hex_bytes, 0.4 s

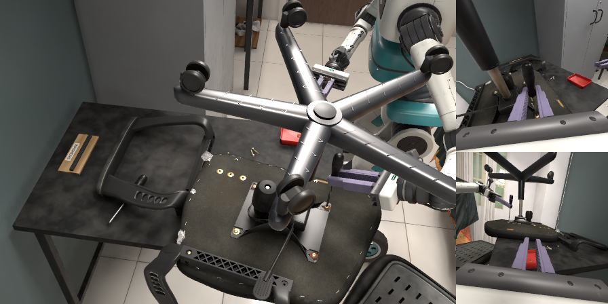R 310 998 1225, -46 0 -89, -89 0 46, 18. L 287 893 788, -77 39 50, 56 3 83, 21. Base. Camera 1845, 1 72 70, 100 -2 0

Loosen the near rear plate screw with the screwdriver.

800800800800800800DBF80B8047FEAEE7F96B4FFF800800800
